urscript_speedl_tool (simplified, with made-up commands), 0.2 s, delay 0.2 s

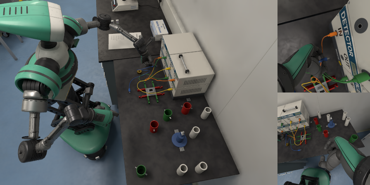R -155 748 429, -5 73 68, 92 30 -25, 14, tips 17 27 106, 17 67 108, 7 44 74, -10 40 66, -21 40 59. L 111 953 899, 57 55 -61, 10 -78 -62, 1, tips 17 -35 106, 18 -57 108, 7 -45 62, -10 -44 56, -22 -42 51. Base. Camera 1016, 0 82 58, 100 1 0

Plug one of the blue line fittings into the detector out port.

right: speedl(in_tool([0.000, 0.000, 0.000, 0.00, 0.00, 0.00]), a=5)
right: rq_move(219)
right: set_thumb([0.000, 0.000, 0.000])
right: set_index([0.000, 0.000, 0.000])
right: set_middle([0.000, 0.000, 0.000])
right: set_ring([0.000, 0.000, 0.000])
right: set_little([0.000, 0.000, 0.000])
left: speedl(in_tool([0.062, 0.024, 0.086, -0.01, 0.05, -0.06]), a=5)
left: rq_move(255)
left: set_thumb([0.000, 0.000, 0.000])
left: set_index([0.000, 0.000, 0.000])
left: set_middle([0.000, 0.000, 0.000])
left: set_ring([0.000, 0.000, 0.000])
left: set_little([0.000, 0.000, 0.000])
set_base([0.000, 0.000, 0.00])
